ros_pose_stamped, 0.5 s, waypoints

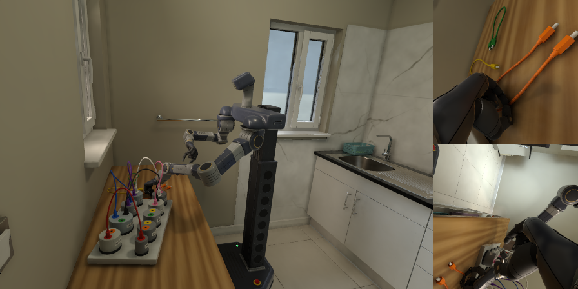R 348 -166 981, 60 58 -54, -69 72 0, 25, tips 15 20 124, 15 74 125, 7 44 74, -10 40 66, -21 39 59. L 574 0 818, 16 12 -98, -62 78 0, 0, tips 18 -38 107, 19 -53 108, 7 -44 71, -10 -40 63, -21 -40 57. Base. Camera 604 1325 1504, -28 -92 -26, -96 27 6
right_pose: {position: {x: 0.3477, y: -0.1664, z: 0.9810}, orientation: {x: -0.328, y: 0.815, z: 0.179, w: 0.443}}
right_gripper: {position: 0.0245}
right_thumb: {thumb_x: 0.0152, thumb_y: 0.0196, thumb_z: 0.1244}
right_index: {index_x: 0.0151, index_y: 0.0743, index_z: 0.1252}
right_middle: {middle_x: 0.0067, middle_y: 0.0440, middle_z: 0.0743}
right_ring: {ring_x: -0.0096, ring_y: 0.0401, ring_z: 0.0662}
right_little: {little_x: -0.0211, little_y: 0.0389, little_z: 0.0593}
left_pose: {position: {x: 0.5736, y: 0.0004, z: 0.8178}, orientation: {x: -0.327, y: 0.939, z: 0.032, w: 0.097}}
left_gripper: {position: 0.0000}
left_thumb: {thumb_x: 0.0177, thumb_y: -0.0382, thumb_z: 0.1071}
left_index: {index_x: 0.0190, index_y: -0.0526, index_z: 0.1080}
left_middle: {middle_x: 0.0066, middle_y: -0.0440, middle_z: 0.0712}
left_ring: {ring_x: -0.0101, ring_y: -0.0400, ring_z: 0.0627}
left_little: {little_x: -0.0211, little_y: -0.0396, little_z: 0.0570}
base: {forward: 0.0000, left: 0.0000, turn_left: 0.000}

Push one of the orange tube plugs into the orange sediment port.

right_pose: {position: {x: 0.3479, y: -0.1665, z: 0.9810}, orientation: {x: -0.328, y: 0.815, z: 0.180, w: 0.443}}
right_gripper: {position: 0.0247}
right_thumb: {thumb_x: 0.0154, thumb_y: 0.0195, thumb_z: 0.1244}
right_middle: {middle_x: 0.0066, middle_y: 0.0437, middle_z: 0.0738}
right_ring: {ring_x: -0.0097, ring_y: 0.0404, ring_z: 0.0655}
right_little: {little_x: -0.0213, little_y: 0.0393, little_z: 0.0591}
left_pose: {position: {x: 0.5735, y: 0.0011, z: 0.8610}, orientation: {x: -0.293, y: 0.950, z: 0.031, w: 0.105}}
left_thumb: {thumb_x: 0.0206, thumb_y: -0.0573, thumb_z: 0.0955}
left_index: {index_x: 0.0229, index_y: -0.0355, index_z: 0.0965}
left_middle: {middle_x: 0.0067, middle_y: -0.0441, middle_z: 0.0661}
left_ring: {ring_x: -0.0100, ring_y: -0.0411, ring_z: 0.0579}
left_little: {little_x: -0.0209, little_y: -0.0400, little_z: 0.0534}
